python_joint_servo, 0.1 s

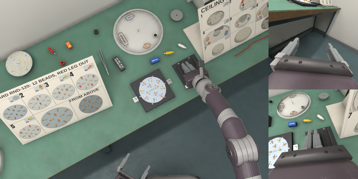R joints -13 37 26 66 101 9 72, 696 -14 855, 73 31 -61, 40 -92 1, 7. L joints 71 46 48 123 -91 -70 143, 289 205 738, 82 -51 -26, -53 -85 2, 94. Torso joints 549. Base. Camera 238 216 2218, 25 0 -97, -2 -100 0
right.servo_j([-0.219, 0.648, 0.458, 1.158, 1.759, 0.149, 1.261])
right.gripper.move(0.007)
left.servo_j([1.232, 0.807, 0.835, 2.139, -1.582, -1.228, 2.491])
left.gripper.move(0.094)
torso.move(0.549)
base.move(0.000, 0.000, 0.000)

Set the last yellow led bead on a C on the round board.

right.servo_j([-0.322, 0.438, 0.785, 1.026, 1.942, 0.034, 1.172])
right.gripper.move(0.008)
left.servo_j([1.231, 0.806, 0.835, 2.139, -1.581, -1.228, 2.491])
